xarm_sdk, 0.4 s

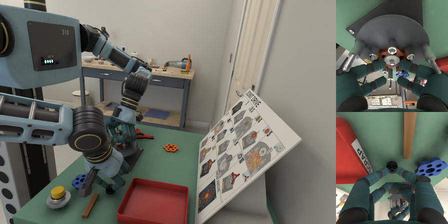R 426 -191 38, -2 46 -89, -100 -5 0, 13, tips 19 -14 132, 19 15 132, -19 9 130, -19 -10 129. L 357 -58 59, -18 -43 -89, 92 -39 0, 21, tips 18 19 109, 19 -18 109, -19 -18 109, -19 18 109. Base. Camera 647 -583 403, -20 92 -34, 97 24 9
right.set_servo_cartesian([425.9, -191.1, 38.3, 179.9, 27.3, -87.2])
right.set_gripper_position(100)
right.move_thumb(18.8, -13.9, 131.5)
right.move_index(18.6, 15.4, 131.6)
right.move_middle(-18.6, 9.0, 129.5)
right.move_ring(-18.6, -9.6, 129.3)
left.set_servo_cartesian([357.3, -58.3, 59.5, 179.8, 27.6, 67.0])
left.set_gripper_position(157)
left.move_thumb(18.5, 18.8, 109.1)
left.move_index(18.6, -18.1, 108.8)
left.move_middle(-18.6, -18.1, 109.0)
left.move_ring(-18.6, 18.0, 108.9)
base.move(0.0, 0.0, 0.0)

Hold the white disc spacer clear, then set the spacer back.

right.set_servo_cartesian([426.2, -190.5, 38.4, 179.8, 27.4, -87.1])
right.set_gripper_position(185)
right.move_thumb(18.8, -19.2, 130.7)
right.move_index(18.6, 21.0, 130.9)
right.move_middle(-18.6, 15.0, 129.5)
right.move_ring(-18.6, -15.6, 129.4)
left.set_servo_cartesian([356.9, -57.3, 57.7, 180.2, 27.8, 67.4])
left.set_gripper_position(18)
left.move_thumb(18.5, 15.3, 107.2)
left.move_index(18.6, -13.4, 107.1)
left.move_middle(-18.6, -12.7, 106.9)
left.move_ring(-18.6, 13.6, 106.9)
